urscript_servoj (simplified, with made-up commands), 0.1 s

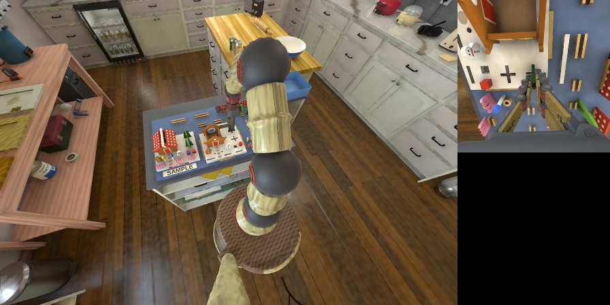R joints 28 11 34 93 0 41 82, 507 -255 83, 1 0 -100, 94 -35 1, 7. Torso joints 221. Base. Camera 26 148 836, 39 -31 -87, -62 -79 0
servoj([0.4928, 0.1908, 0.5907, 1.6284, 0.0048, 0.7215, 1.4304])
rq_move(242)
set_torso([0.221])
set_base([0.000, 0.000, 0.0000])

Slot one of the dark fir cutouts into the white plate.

servoj([0.4932, 0.1871, 0.5923, 1.6322, 0.0059, 0.7165, 1.4293])
rq_move(217)
